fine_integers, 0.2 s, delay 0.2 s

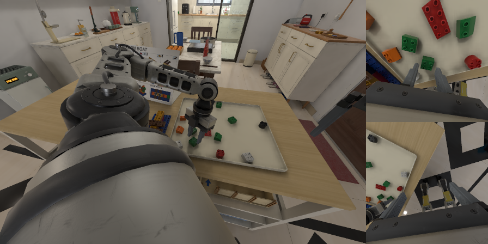R 402 27 263, 0 0 -100, 0 -100 0, 110. L 273 332 48, -20 -5 -98, 24 -97 0, 41. Base. Head 62 44. Camera 79 72 451, 34 63 -70, 88 -47 0
40234,2653,26288,-31413,7,2,11000,27324,33155,4845,30750,3803,-3144,4121,0,0,0,10768,7756

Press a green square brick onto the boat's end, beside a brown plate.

40247,2665,26312,-31413,7,2,11000,27331,33181,2754,30752,3797,-3138,4121,1,-1,-5,10742,7754
